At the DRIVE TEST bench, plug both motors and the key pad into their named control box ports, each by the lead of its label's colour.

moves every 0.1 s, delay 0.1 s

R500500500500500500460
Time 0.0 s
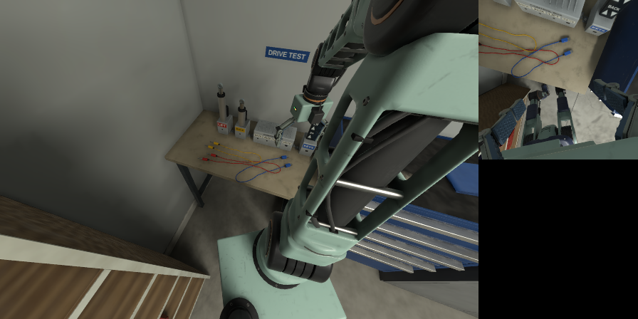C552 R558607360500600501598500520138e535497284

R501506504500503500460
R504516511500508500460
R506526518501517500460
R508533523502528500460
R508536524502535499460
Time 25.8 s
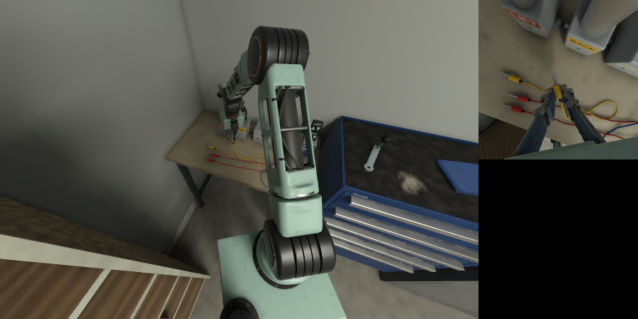C552 R496654408498599510597500524014e521529338

R537506483500536500500
R538509488500531499500e504496497
R538513492500526499500
R532513498499515499500
R525511501499506499500
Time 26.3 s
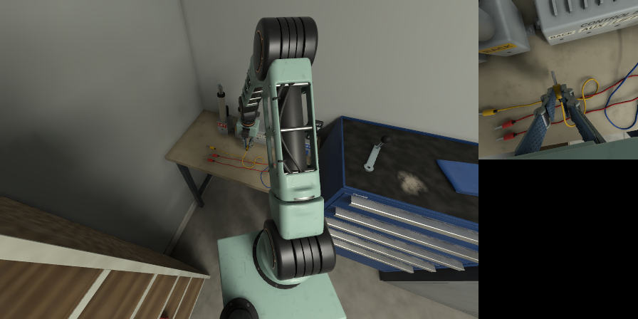C552 R517659401503599510594500467014e523525335

R513507501500501500500
hold
hold
hold
R505500512
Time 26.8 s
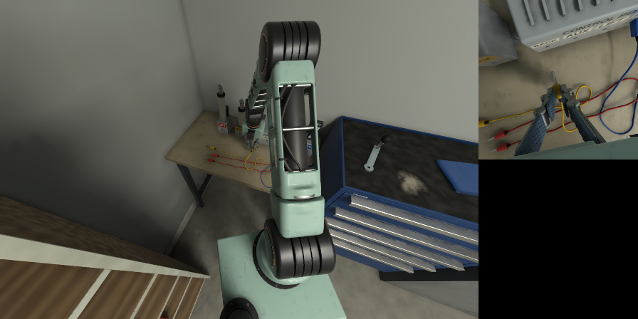C552 R522662401504600509594500465014e525526337

R510500522
R510501522
R508501518
R505500513
R504500509
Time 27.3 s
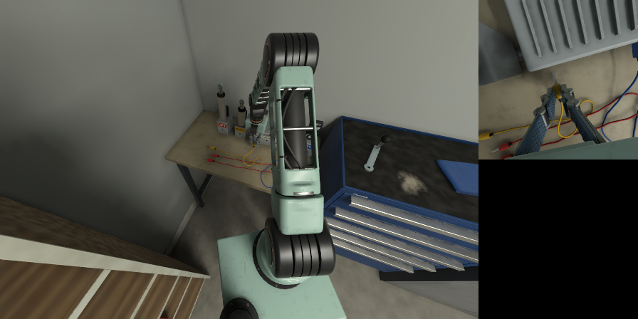C552 R526662411504600509594500465014e528531341

R503500506
R502500506
hold
hold
hold
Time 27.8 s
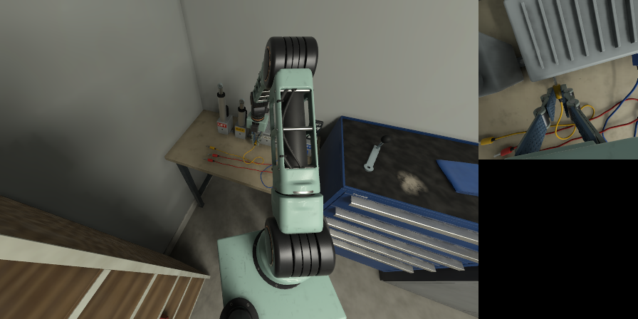C552 R527662413504600509593500464014e528533342

R502500507
R504500513
R505500516
R505500517
R506500519
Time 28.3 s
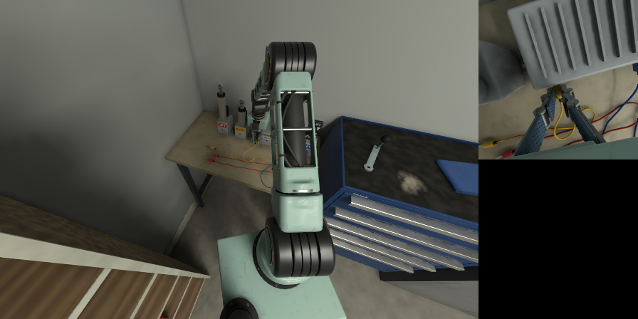C552 R529662418504600508594499465014e530536346

R506501520
R505501517
R506500519
R506500519
R505500518
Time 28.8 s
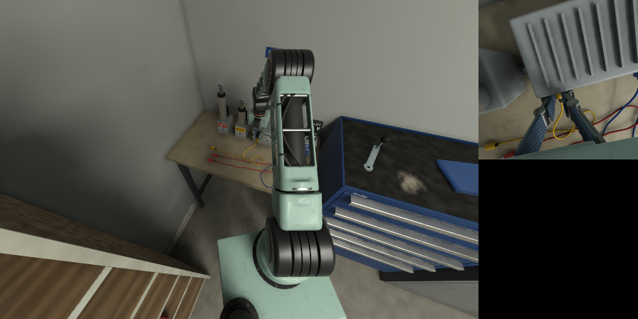C552 R530662420503600505594499465014e531539348

R503500512506500499500
R501500507
R500500503
R499500500
hold
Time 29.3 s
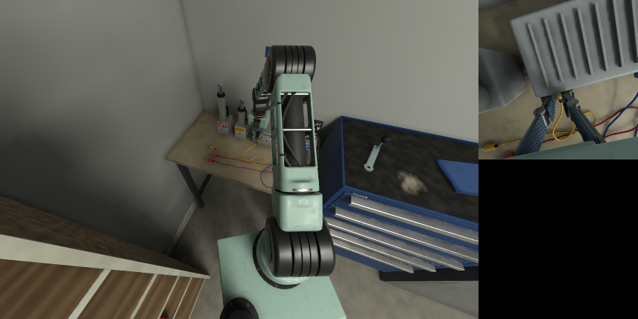C552 R529662419503600508594500465014e530537345

R499499500
hold
hold
R499499500501500500514
hold
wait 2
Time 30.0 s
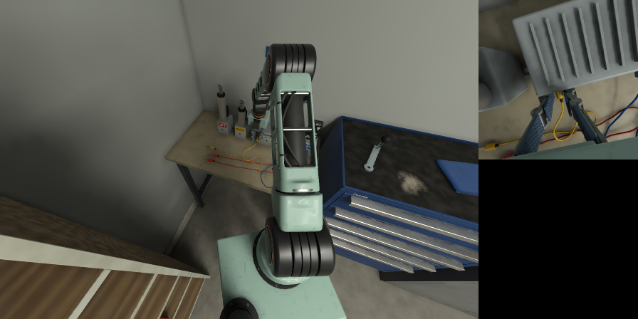C552 R529662419503600509594500465028e530536345

R499495498
R496484495
R488476490501495500500
R475477483501487500500
R465484481502478499500
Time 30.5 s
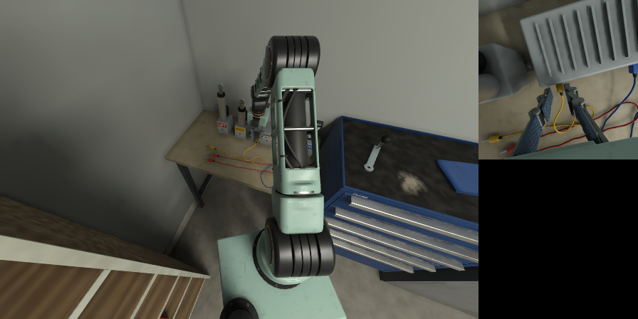C552 R526656417503599510595500468028e529531341

R460493483503469499500
R459501488503465500500
R457504493503463501500
R456503498504462502500
R457503501503463503500
